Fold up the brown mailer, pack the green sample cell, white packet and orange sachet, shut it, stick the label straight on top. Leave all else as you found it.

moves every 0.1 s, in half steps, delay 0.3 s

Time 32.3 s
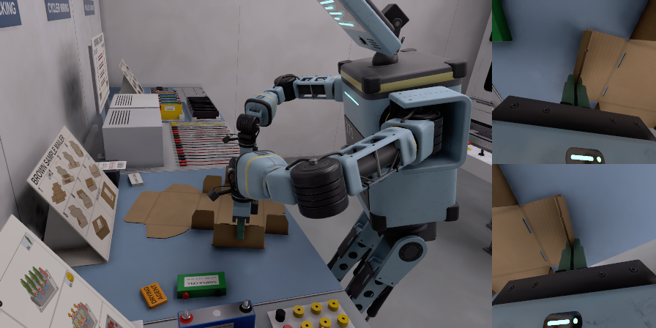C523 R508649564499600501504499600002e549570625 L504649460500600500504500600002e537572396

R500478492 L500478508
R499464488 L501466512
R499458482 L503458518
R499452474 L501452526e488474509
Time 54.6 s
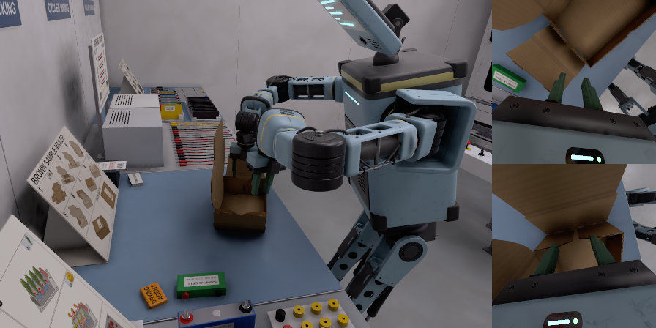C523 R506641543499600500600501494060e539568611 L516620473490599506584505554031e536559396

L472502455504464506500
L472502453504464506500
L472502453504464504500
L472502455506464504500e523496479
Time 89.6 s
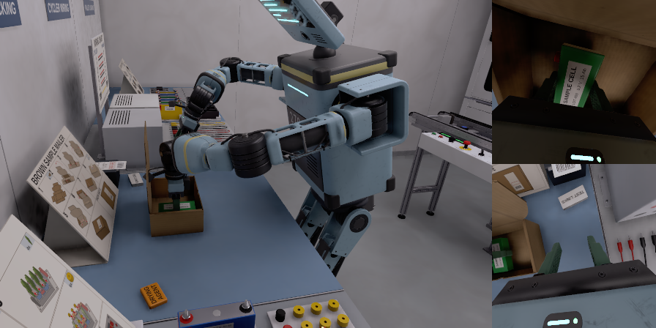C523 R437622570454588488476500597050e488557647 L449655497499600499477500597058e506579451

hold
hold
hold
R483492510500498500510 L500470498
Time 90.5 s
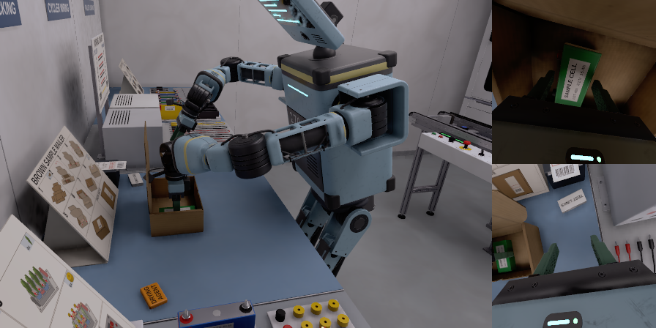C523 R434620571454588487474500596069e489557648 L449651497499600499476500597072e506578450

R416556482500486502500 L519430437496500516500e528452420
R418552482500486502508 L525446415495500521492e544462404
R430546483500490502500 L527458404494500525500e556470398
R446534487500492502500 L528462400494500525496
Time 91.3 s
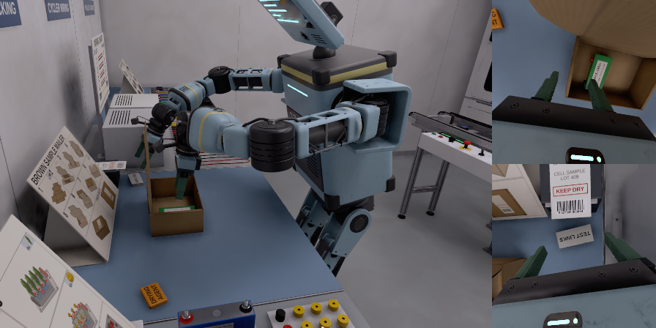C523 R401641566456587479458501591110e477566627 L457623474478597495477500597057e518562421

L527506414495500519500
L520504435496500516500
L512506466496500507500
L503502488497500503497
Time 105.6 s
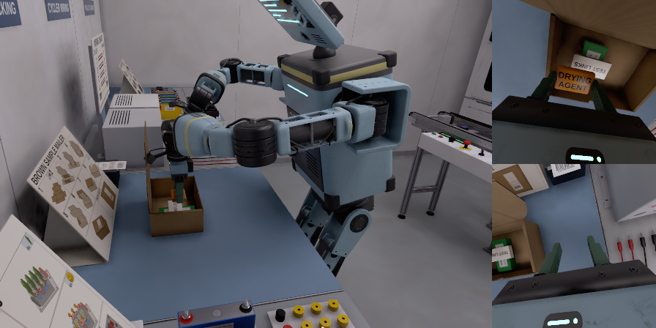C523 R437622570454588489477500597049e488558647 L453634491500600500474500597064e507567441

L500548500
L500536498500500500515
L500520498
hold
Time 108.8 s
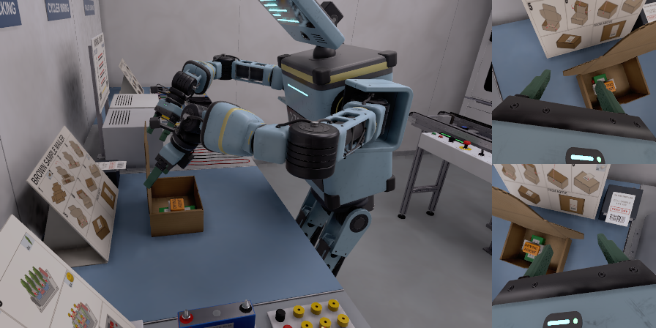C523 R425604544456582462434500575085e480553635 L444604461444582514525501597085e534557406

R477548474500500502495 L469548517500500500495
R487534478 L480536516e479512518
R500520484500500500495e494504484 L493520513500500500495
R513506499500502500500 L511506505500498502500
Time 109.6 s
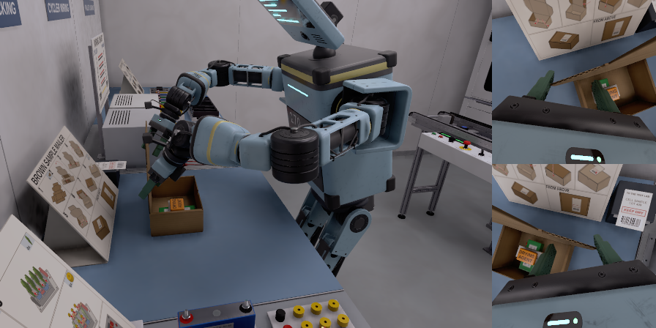C523 R421616537456581462434499575073e477558627 L438616466444582514525501597072e527562411

R538500478498530500495 L522496536501470502495
R534498469498530500500 L514496543501468502500
R526500467498532500495 L511498542502468500495
R520502468498534500500 L505500538502466500500e461502542
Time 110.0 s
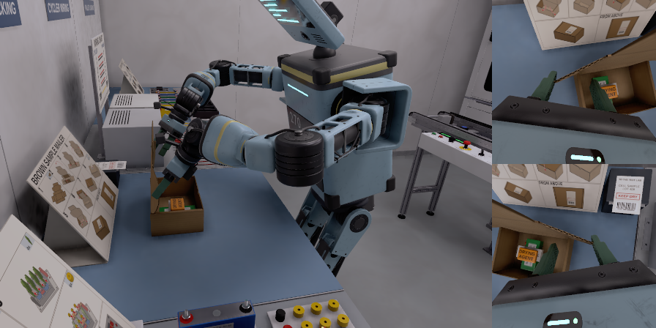C523 R428617539451582469446499584064e477559629 L446617467443582505510501599064e529563410

R516504469500532500495 L501502531500466500495e461500544
R509502480500520500500 L499502520500478500500
R502502490500508500495 L500500508500492500495
hold
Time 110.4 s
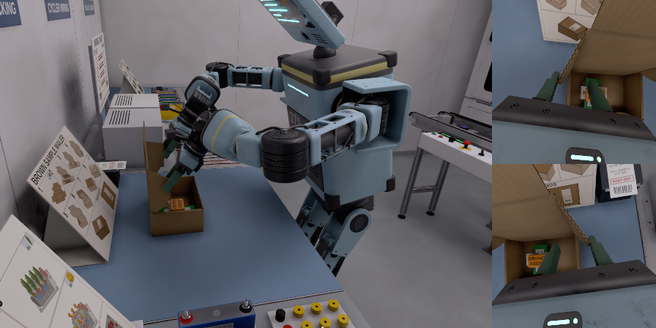C523 R434616533445581481468500595055e474560619 L448617476443582492486500599054e522564418

R500500498500498500495 L500500500500502500495
R500500498
R500500498500500500495 L500500500500500500495
hold
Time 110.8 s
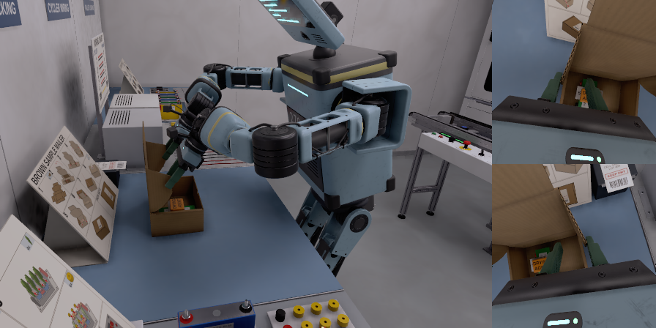C523 R435616531443581487477500597045e473560614 L448617478444582486476500597045e518565422

R499500498500500500495 L498500501500500500495
hold
R498500500498500500495 L500500500500500500495
hold
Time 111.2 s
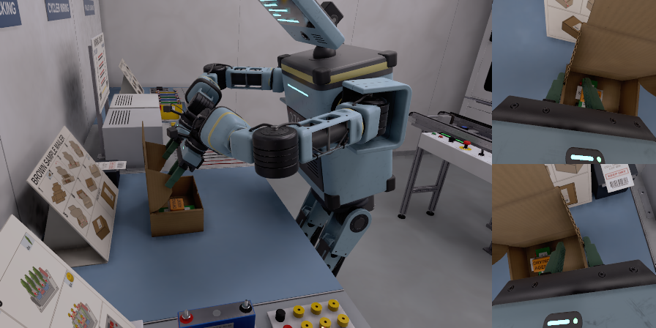C523 R435616531443581487477500597036e473560614 L448617478444582486477500597035e518565421

R500500500500500500495 L500500500500500500495
hold
R500502500500498500495 L500500500500500500495
hold
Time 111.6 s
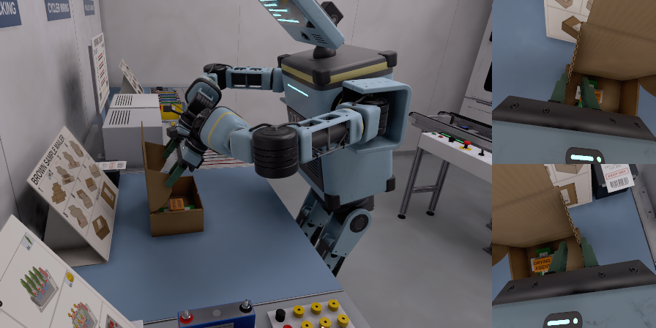C523 R435616531443581486477501597026e473560614 L448617478444582486477500597026e518565421

R500500500500500500495 L500500502500500500495
hold
R500500498500500500497 L500500500500500500497
hold
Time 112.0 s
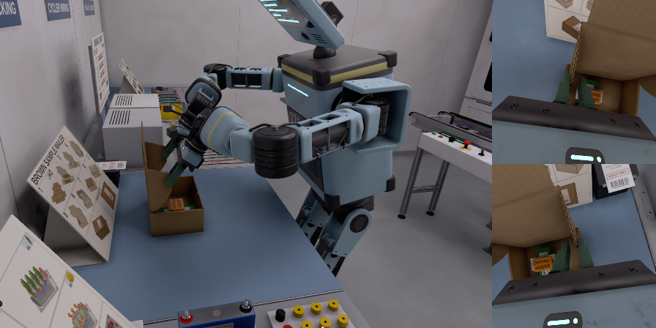C523 R435616531443581486476500597017e473560615 L448617478444582486477500597016e518565421

R500500500500500500497 L500500500500500500497
hold
R500500498500500500497
hold
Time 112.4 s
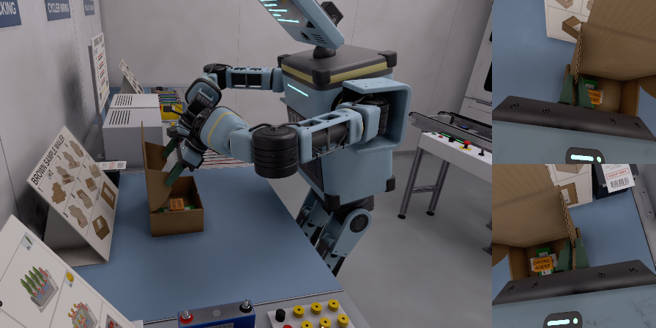C523 R435617531443581486476500597008e473560614 L448617478444582486476501597007e518565422

hold
R506504499499504504504 L507506506499498504500
R514510501496508507500 L515510508500492508500
R524518504495506511500 L524516510499494512497
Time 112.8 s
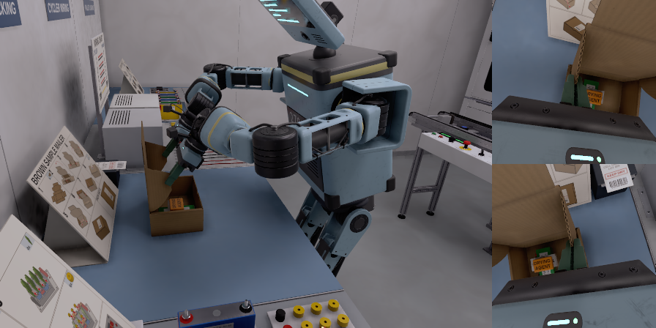C523 R435617531443581487478500597002e473560614 L448617477444582485475501597003e518565421

R531526508497502514500 L530524511498500516500
R537536509495500511500 L536536511499502514500
R539546509496498509500 L538544511500502510504
R537556509497498505504 L538554513501502506500
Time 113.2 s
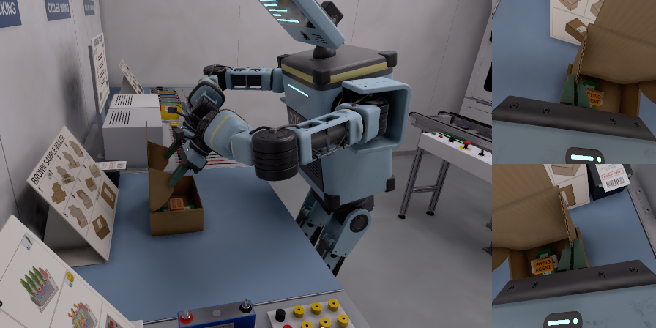C523 R438618531437577488482501598002e473562614 L450618478440578482471500596002e519567422

R534560506499498504500 L532558512503502505504e508534500
R526556504500498502500 L525554508503502503500e508528500
R517548504500498502500 L517546506503504503518
R508532502 L511526505
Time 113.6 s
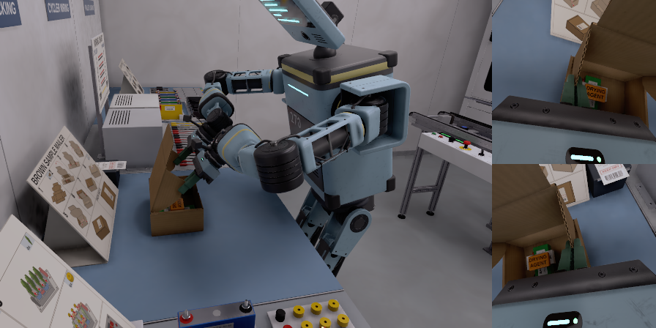C523 R445625533430569484481504598003e474569616 L458626480431569481472499596003e521574421

L512500503502502499507
L525474506
L543460508500500498505
L550452504505498497500e506480485
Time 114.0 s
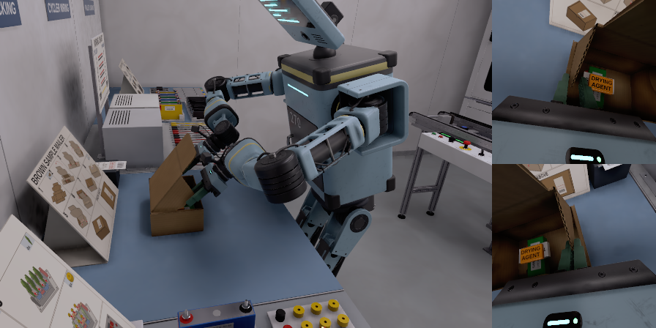C523 R449633534427566482480505598003e475575617 L462634481428567482473497596020e522579421

L547456495514496495512e514476475
L524474479523492491500e532482460
L504496466528490488511
L493504459532490487500
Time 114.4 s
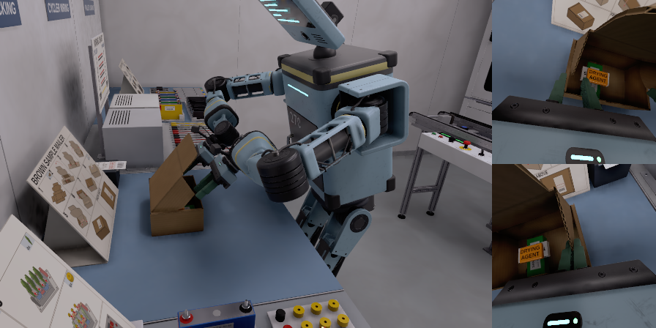C523 R449634534427566482480505598002e475575617 L471627483429569483473495596029e523576419

L493506459532490485512
L493506461532490485500
L492506463532490487510
L492504465532492487500
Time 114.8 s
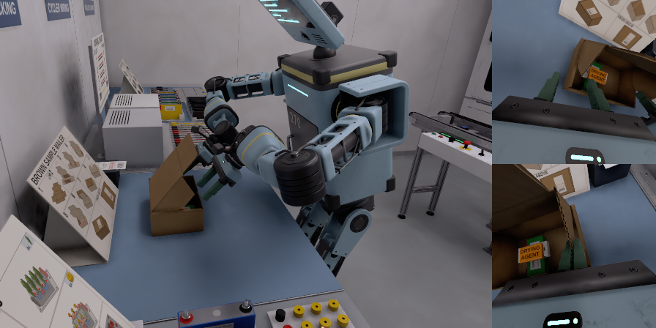C523 R449634534428567482480505598002e475575617 L474624477436576493465479591052e532574409

L491504471532492487507e541486475
L491506479534490488500
L489504487534490488505
L487506493532490485500
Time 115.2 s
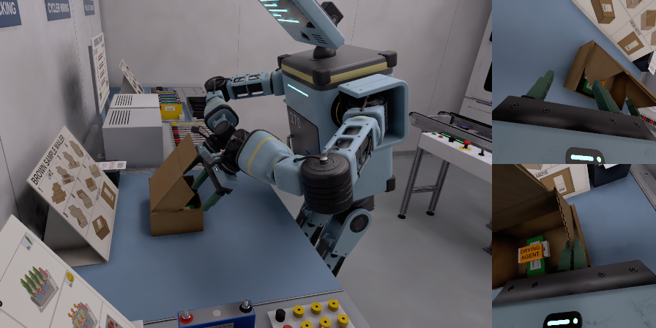C523 R449634534428567482480505598002e475575617 L472624469444582508456462581074e544572401

L486504497532490485506
L486504499532492487500
L486504499532492487505
L486504499532490485500
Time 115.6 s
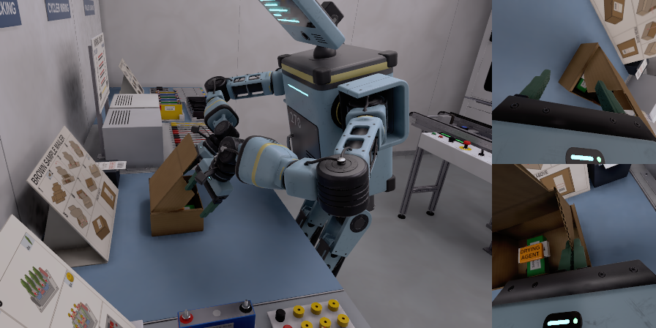C523 R449634534428567482480505598002e475575617 L470625466450583525445448566086e549571398

L485504501534490488503
L484504508534490488500
L482504514532490487500
L481506520532490487500e487514509
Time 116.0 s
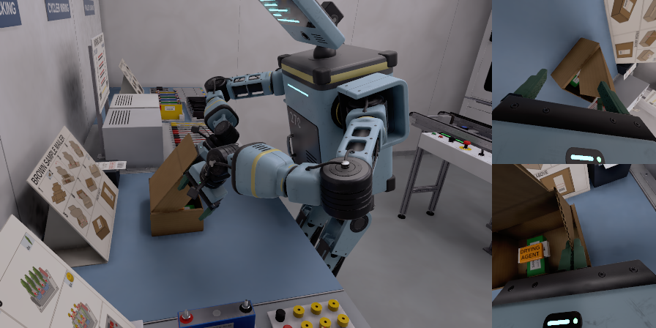C523 R449634534428567482480505598002e475575617 L467625466456580541436440547097e551573398

L480506524532490487500
L483504521527492490500
L486504517520494493500
L492502508512498495500
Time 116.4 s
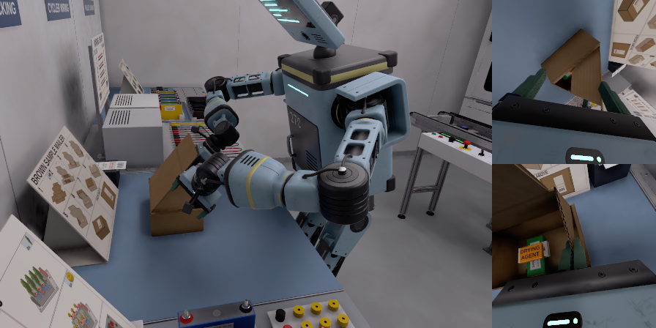C523 R449634534428567482480505598002e475575617 L463626469459572556427437527100e550576399

hold
hold
hold
L491502518500496500500
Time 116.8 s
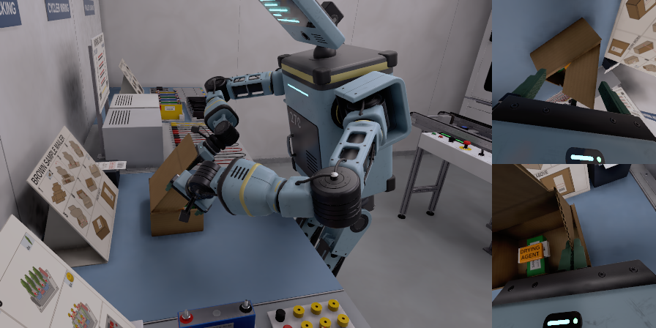C523 R449634534428567482480505598002e475575617 L460626472460565565422439514100e548580401

L483500535
L482500547500498498500
L483500545500498498500
L487500544500498500500
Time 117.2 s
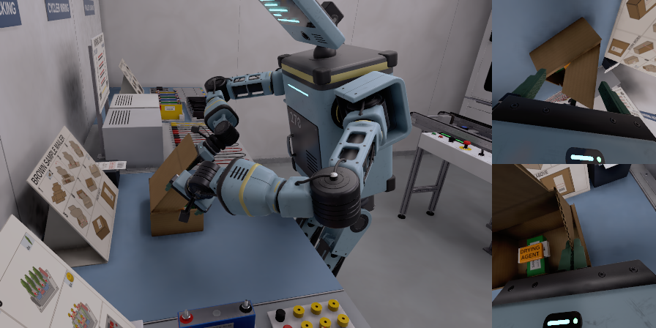C523 R449634534428567482480505598002e475575617 L459627473460565565422439513100e547580402

L489500538
L492500523e484494508
hold
hold
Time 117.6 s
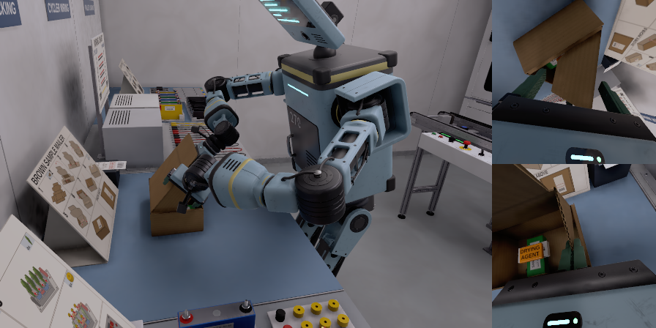C523 R449634534428567482480505598002e475575616 L456626483460565565421439512100e540581406

L500502500500500500497
hold
L500500500500500500497
hold
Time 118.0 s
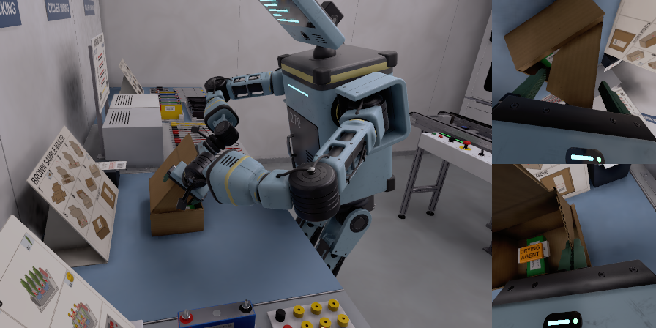C523 R449634534428567482480505598002e475575617 L455626486459565564421439511100e538580407

L498500500500500500497
hold
L498500500500500500497
hold
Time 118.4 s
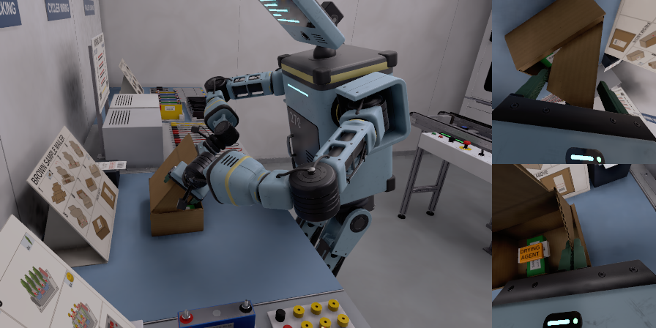C523 R449634534428567482480505598002e475575617 L455626486459565564422439511094e538580407

L500502500500500500497
hold
L500502500500500500497
hold
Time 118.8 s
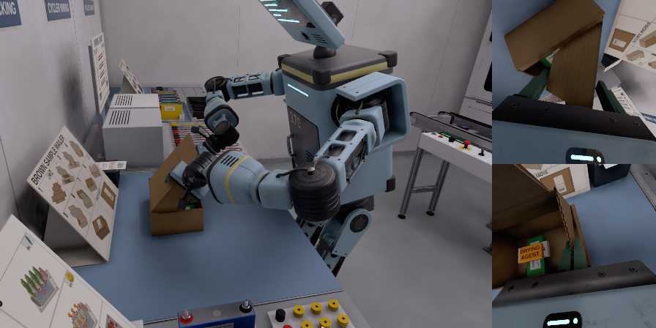C523 R449634534428567482480505598002e475575617 L455626486459565564422439511088e538580407

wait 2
R501502502502502499518
R509496504502502499522
R528478505
R545458509500500498500
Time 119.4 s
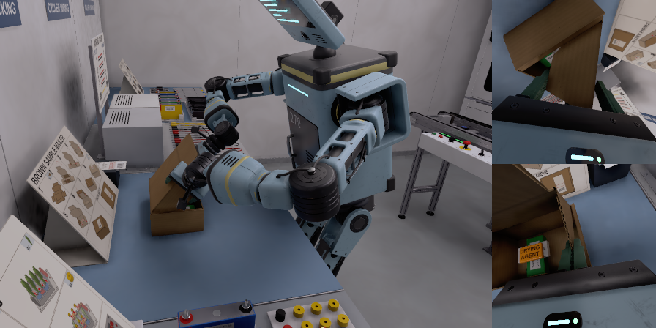C523 R449634534428567482480505598002e475575617 L455626486459564564422439511084e538580407

R558442514
R567432512503500497509
R562420499504498491500
R549414483508494483509e486440474
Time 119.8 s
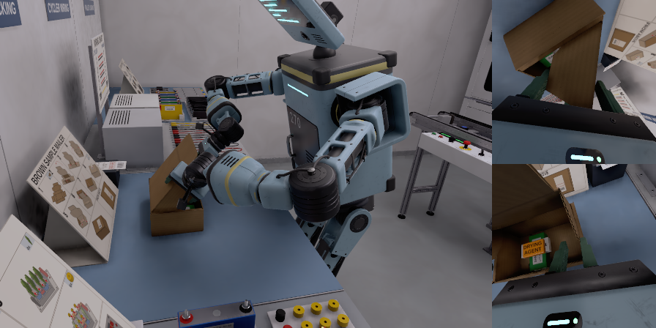C523 R455629535428567483480504598024e475573617 L455626486459564565422439511084e538580407

R537410474510492478500
R527408465510494476505
R505416454508496477500
R481424444508498477500
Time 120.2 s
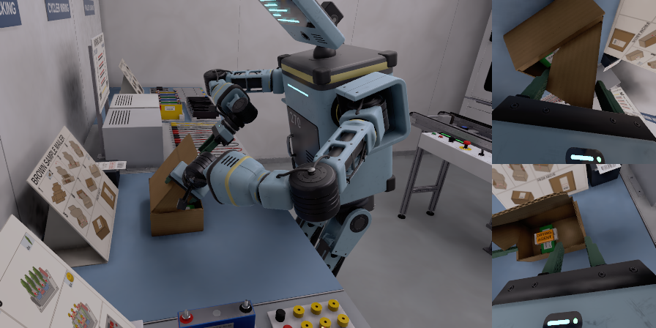C523 R468612535433572483478503598042e473565615 L455626486459564565422439511084e538580407

R463436440507498479500
R457450438504498483503
R455482446503500488500
R461512456501500494500
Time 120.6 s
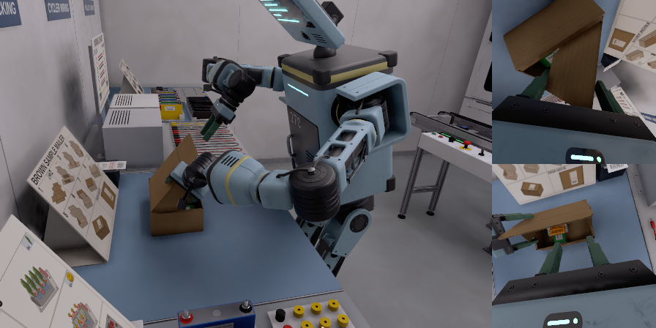C523 R469594526447583486475500597047e471552606 L455626486459564565422439511084e538580407

R474536471
R490544483
R511544497
R526540504
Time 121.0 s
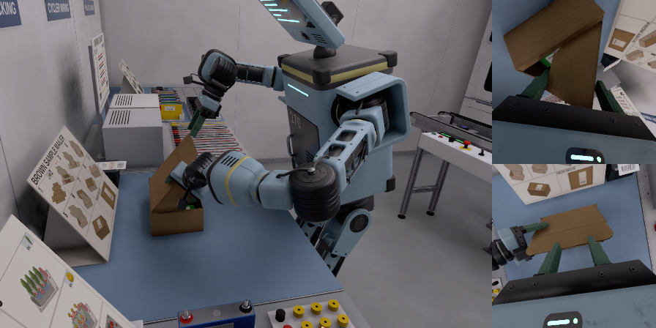C523 R460590515455589489474500597050e471549596 L455626486459564565422439511084e538580407

R531544508
R529554509
R519562507
R507568504 L498498500498500500500
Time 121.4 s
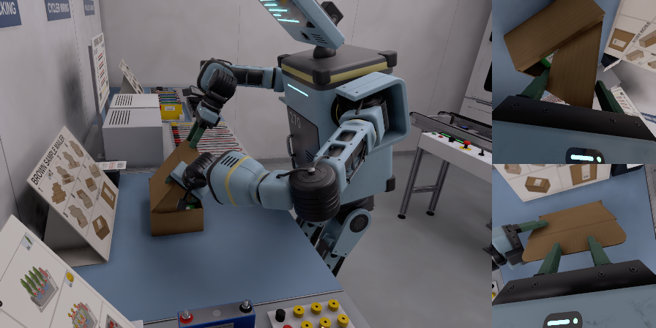C523 R461598513455588488474500597050e471554595 L455627486459564565422439511084e539580407

R492566500
R480560497
R472548495 L500498500
R468536494
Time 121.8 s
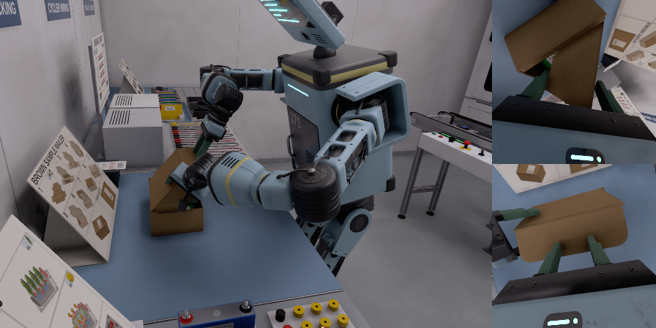C523 R465610514455588488474500597050e471560595 L455627486458564564422438511084e539580407

R465528493
R465520493 L500498500500502500497
R466512494
R470504495 L502502500
